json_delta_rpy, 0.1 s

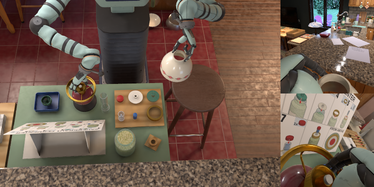R 528 -238 168, 0 1 -100, 54 -84 -1, 47, tips 12 10 104, 17 70 105, 3 69 105. L 559 224 466, 50 -52 -70, -72 -69 0, 33, tips 12 -7 104, 12 -69 105, 5 -38 52. Base. Camera 1219 -41 1432, -45 7 -89, 8 100 4

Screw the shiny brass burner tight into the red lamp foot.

{"right": {"rotation": {"roll": 0.0, "pitch": 0.0, "yaw": 1.0}, "grip": 0.41, "thumb": {"thumb_x": -2.7, "thumb_y": -18.0, "thumb_z": 6.0}, "index": {"index_x": 0.0, "index_y": 11.0, "index_z": 2.0}, "middle": {"middle_x": -1.0, "middle_y": 5.0, "middle_z": 1.0}}, "left": {"grip": 0.23}}
